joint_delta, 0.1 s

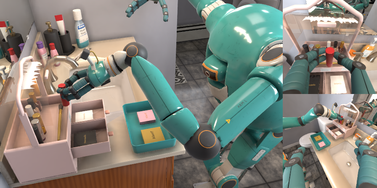R joints -5 101 64 135 123 -46 86, 371 -160 313, 49 73 -49, 85 -51 9, 126, tips 0 -75 146, 12 74 147, -12 74 147. L joints 80 43 -31 106 -161 82 -40, 690 126 219, 92 -6 -38, -7 -100 0, 17, tips 0 17 145, 12 -16 146, -12 -17 146. Torso joints 422. Camera 573 783 642, -14 -80 -59, -98 20 -5

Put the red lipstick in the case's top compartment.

R499500499500500501499500 L513492491427504440481485t500493497i500506498m500507498
